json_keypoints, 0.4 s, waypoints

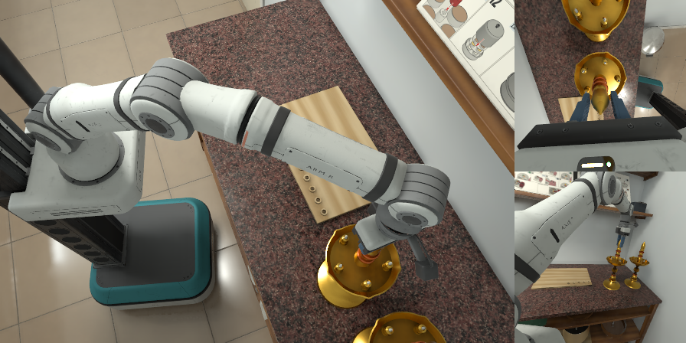R 678 -320 341, -1 0 -100, -95 -31 0, 38. Base. Camera 456 -515 1060, 2 45 -89, 100 -8 -2
{"arm": {"points": [679.2, -320.2, 460.5, 706.0, -311.0, 340.4, 650.9, -328.7, 340.7]}, "base": [0.0, 0.0, 0.000]}

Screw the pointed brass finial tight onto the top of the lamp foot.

{"arm": {"points": [678.7, -321.1, 460.7, 695.8, -312.7, 340.6, 660.4, -328.7, 340.7]}, "base": [-0.2, 0.0, 0.000]}
